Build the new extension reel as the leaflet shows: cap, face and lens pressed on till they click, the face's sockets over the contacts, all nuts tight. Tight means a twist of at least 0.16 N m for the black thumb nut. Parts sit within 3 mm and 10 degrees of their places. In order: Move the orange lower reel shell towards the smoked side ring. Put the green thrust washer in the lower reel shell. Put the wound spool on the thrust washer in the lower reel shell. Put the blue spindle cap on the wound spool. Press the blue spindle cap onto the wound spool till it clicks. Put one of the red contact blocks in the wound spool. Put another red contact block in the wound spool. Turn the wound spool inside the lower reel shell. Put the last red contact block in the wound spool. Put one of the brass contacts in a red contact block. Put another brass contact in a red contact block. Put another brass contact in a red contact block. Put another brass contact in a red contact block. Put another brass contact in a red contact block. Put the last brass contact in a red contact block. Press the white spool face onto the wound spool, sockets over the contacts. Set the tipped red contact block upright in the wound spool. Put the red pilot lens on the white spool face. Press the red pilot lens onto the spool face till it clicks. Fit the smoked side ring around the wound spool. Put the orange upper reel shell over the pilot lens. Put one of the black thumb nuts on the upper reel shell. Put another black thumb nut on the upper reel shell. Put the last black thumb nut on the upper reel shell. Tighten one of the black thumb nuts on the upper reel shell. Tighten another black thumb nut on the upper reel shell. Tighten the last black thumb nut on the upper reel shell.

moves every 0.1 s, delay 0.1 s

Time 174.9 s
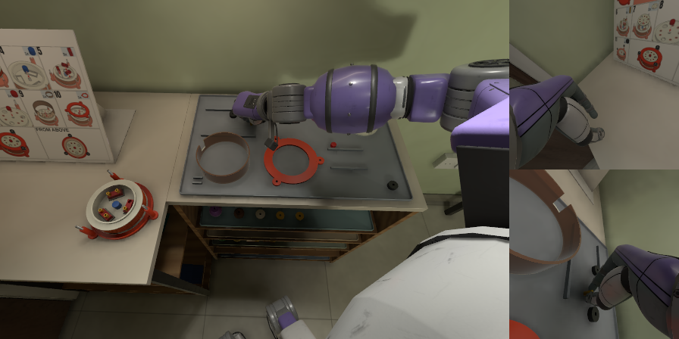C560 R496625361511590542410491544000t515537624i516555625m507544572r490540564e580557310 L366598281500600500596500473009t515471624i515436625m507457574r490460566e382536200 E471560

R497477498m500500497r500500497
R492462493500501500500m500500497e503484506
R480459483500504500500e493490508
R466474470500508500500m500500498r500501498e476507509
R455486459500510500500e459522510
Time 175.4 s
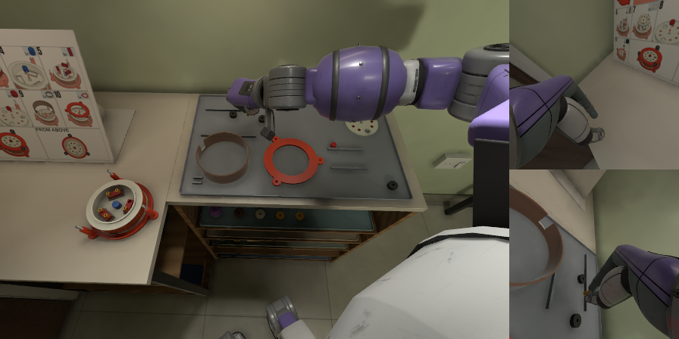C560 R491611357512590542412490547000t515538625i516555626m507544568r490540560e577554314 L366598281500600500596500473009t515471624i515436625m507457574r490460566e382536200 E471560

R452492456500511500500
R451491456500511500500
R452491457500510500500
R451493455500510499500e431521496
R452497456500510499500e430517491
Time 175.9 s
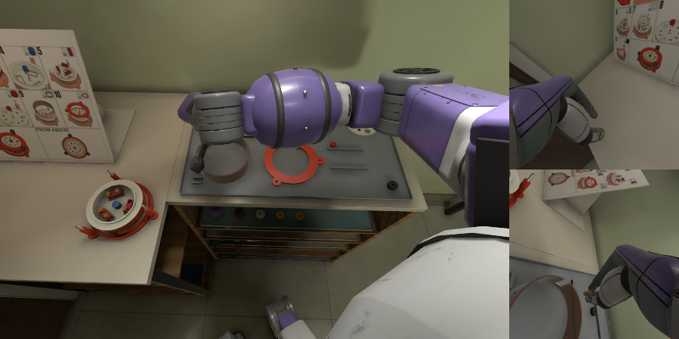C560 R467605335519590538422490562000t515538625i516555626m507544567r490541559e547567315 L366598281500600500596500473009t515471624i515436625m507457574r490460566e382536200 E471560

R451498456500510500500e429515484
R452501456500510500500e430514477
R452501456500510500500e432509472
R452502456500510500500e435504466
R454503458500510500500e438496467
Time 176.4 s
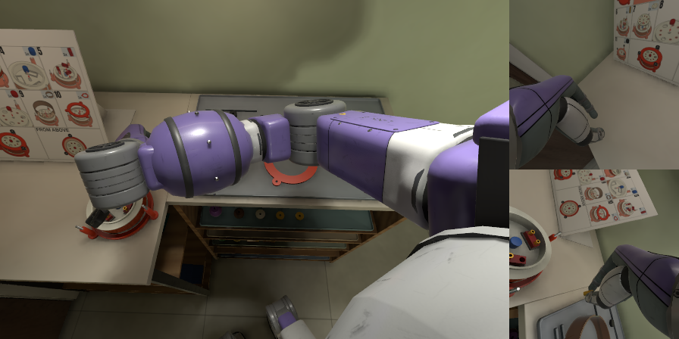C560 R443605312526590534435491575000t515538625i516555626m507544567r490541559e513573303 L366598281500600500596500473009t515471624i515436625m507457574r490460566e382536200 E471560

R458506461500509500500e445486472
R471507474501506500500e462484482
R485503487e481490491
hold
hold
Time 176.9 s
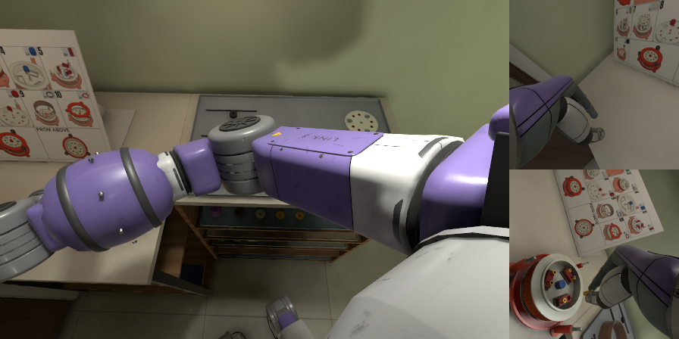C560 R428608298530590532444490582000t515538625i516555626m507544567r490541559e496568294 L366598281500600500596500473009t515471624i515436625m507457574r490460566e382536200 E471560

hold
R501507500498500500500
R502515501498500499500
R502521501
R501521500
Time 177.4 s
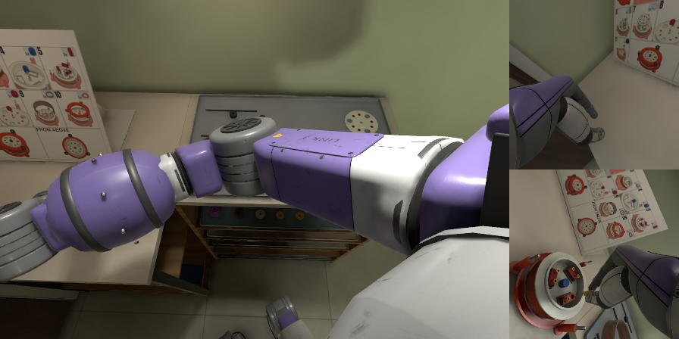C560 R428611298531590530444492582000t515538625i516555626m507544567r490541559e497570293 L366598281500600500596500473009t515471624i515436625m507457574r490460566e382536200 E471560

R500515500
R500507500t502507498
R499503500
R500503500
hold
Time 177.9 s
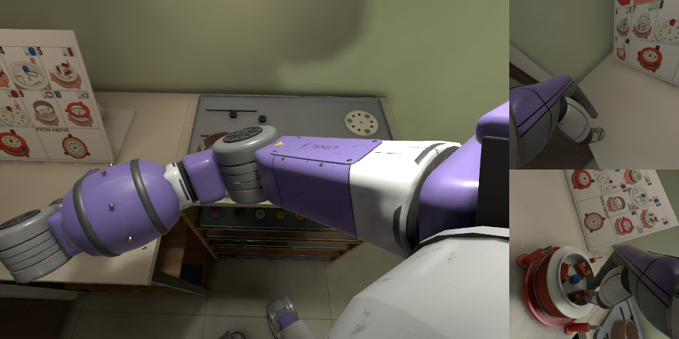C560 R428617298531590530444492582000t515538625i516555626m507544567r490541559e498572292 L366598281500600500596500473009t515471624i515436625m507457574r490460566e382536200 E471560

R500501500
hold
hold
R500501500t501505498i500495498
Rt500502499i500498499
Rt500499500i500501500
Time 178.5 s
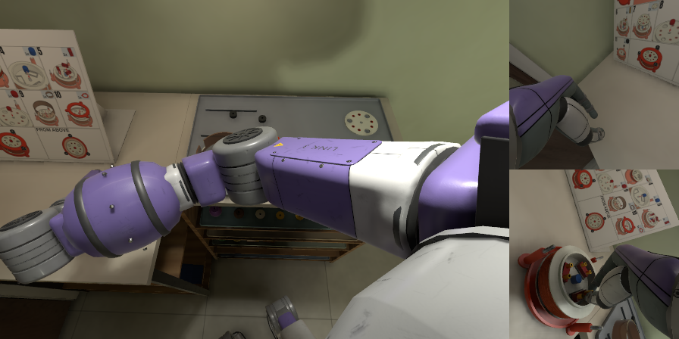C560 R428618298531590530444492582000t515537625i516555626m507544567r490541559e498572292 L366598281500600500596500473009t515471624i515436625m507457574r490460566e382536200 E471560

Rt500499500i500501500
Rt500498500i500502500
Rt500498500i500503500
Rt500495500i499505500m500500501r500500501
Rt500496500m500499503r500499504
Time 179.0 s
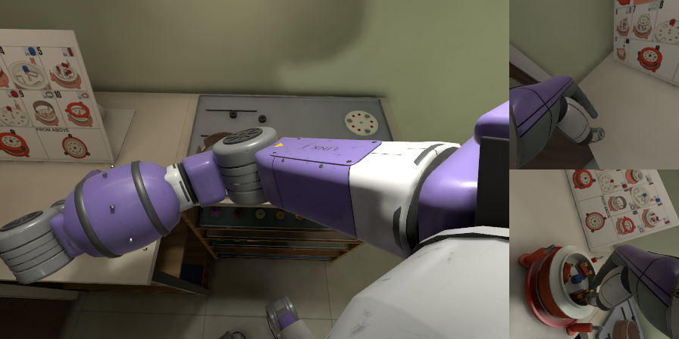C560 R428618298531590530444492582001t515535625i516558626m507544567r490541559e498572292 L366598281500600500596500473009t515471624i515436625m507457574r490460566e382536200 E471560

Rt500498500i500502500m500498504r500499505
Rm500499504r500499505
Rr500500503
Rt499497500i499503500m500501501
Rt499487502i498514502m500501501
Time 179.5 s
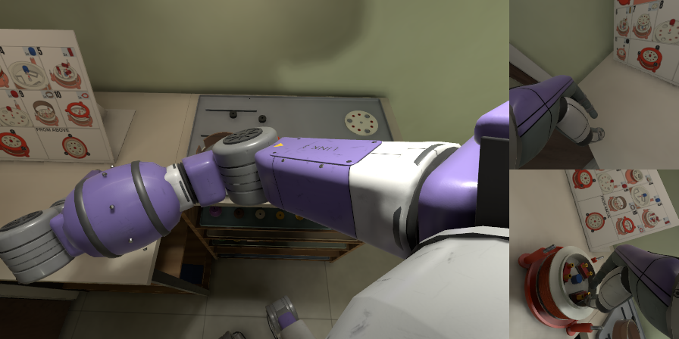C560 R428618298531590530444492582004t515533624i516561626m507543572r490540565e498572292 L366598281500600500596500473009t515471624i515436625m507457574r490460566e382536200 E471560

Rt499472502i498530501m500501502
Rt500462500i500537498r500500501
Rt500466497i501529496
hold
Rt501470494i501526494
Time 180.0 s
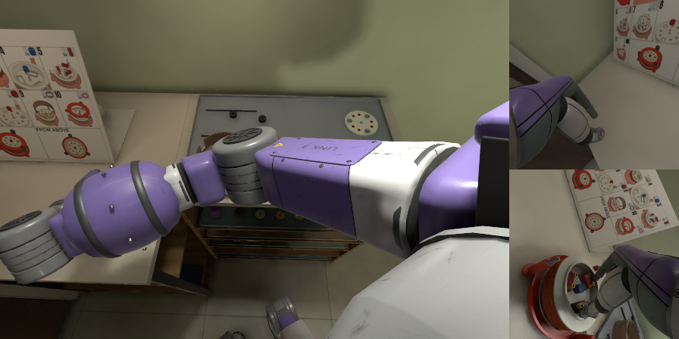C560 R428617298531590530444492582035t515514628i514583628m507544574r490540566e498572292 L366598281500600500596500473009t515471624i515436625m507457574r490460566e382536200 E471560

Rt501465492i501530492
Rt501461490i502535490
Rt501456488i502539488
R501499500t501476495i501522495
R501490500t500488497i500511497
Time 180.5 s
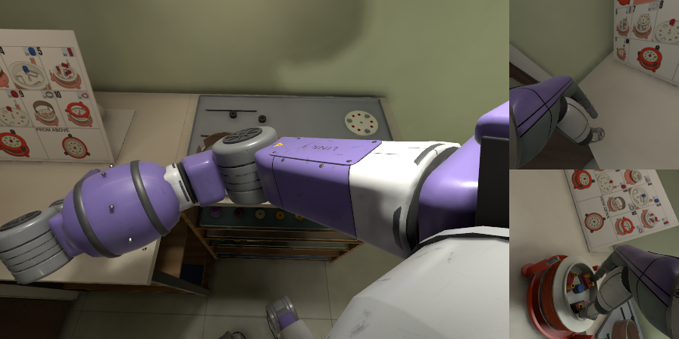C560 R428617299531590530444492582035t515513627i515582628m507544574r490540566e497572292 L366598281500600500596500473009t515471624i515436625m507457574r490460566e382536200 E471560

R505480503499499500500t499493495i499506494e504492512
R516474510498493502500t500504498i500493497e518485531
R532477518496490502500t500505494i500492490e537485544
R546488527495493503500t500509489i501489484e554493542
R555495532494497504500t500511484i501490486e565498535
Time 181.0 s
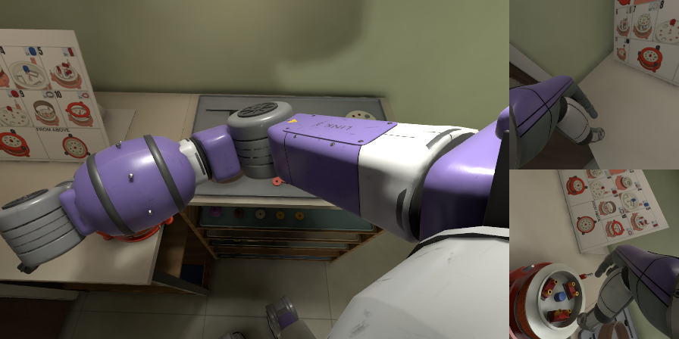C560 R437607303526592530436493577042t516507621i515584619m507544574r490540566e511567307 L366598281500600500596500473009t515471624i515436625m507457574r490460566e382536200 E471560

R558499535493500504500t500505491i501497493e572498529
R558499534493500504500t500504493i500499498e573494522
R559499535494501504500t500502499i500498499r500500499e576490516
R558499534494501504500t500500499i500499500r500500499e576490507
R558499535493500504500t500501499r500500501
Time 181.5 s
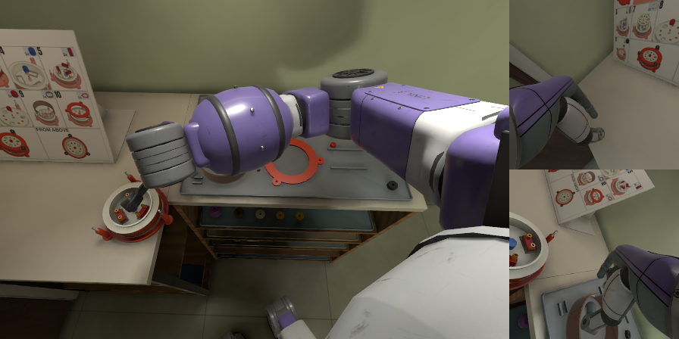C560 R465607320518596520436496577029t516516608i516576607m507544574r490540566e548564317 L366598281500600500596500473009t515471624i515436625m507457574r490460566e382536200 E471560

R558499535493500504500r500500501
R559499534494500504500
R559501531495502504500
R561501528496509504500
R563503524497515503500e550470479
